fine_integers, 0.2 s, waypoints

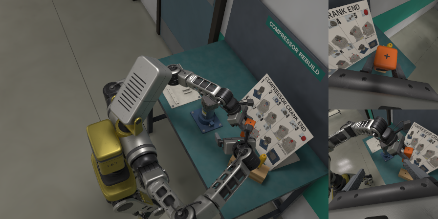R 394 -228 1252, 28 76 -59, 94 -34 0, 110. L 563 -159 1102, 45 -55 -70, -78 -63 -1, 42. Base. Camera -154 -715 2343, 26 52 -81, 91 -41 3
39406,-22839,125247,-19789,-13841,-10090,11000,56276,-15937,110223,23750,-11363,10004,4180,0,0,0

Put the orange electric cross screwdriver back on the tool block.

39347,-22830,125253,-19778,-13840,-10096,11000,56108,-19437,107623,23111,-12195,9742,3186,2,-4,-2
